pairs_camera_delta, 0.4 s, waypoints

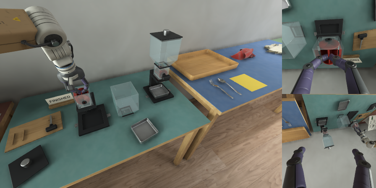R 419 -58 288, -59 -9 80, -80 12 -58, 126, tips 0 -74 146, 0 74 147. L -280 -12 566, -8 56 83, -92 27 -27, 0, tips 0 6 145, 0 -7 146. Base. Camera 589, 0 -75 -66

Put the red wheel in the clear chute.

R: position x=+0 y=+0 z=+0 | L: position x=+0 y=-4 z=-4 rotation rx=+0.1 ry=+0.0 rz=+0.0 grip=+3 thumb thumb_x=+0 thumb_y=+5 thumb_z=+0 index index_x=+0 index_y=-4 index_z=+0 | base forward=+0 left=+0 turn_left=+0.0
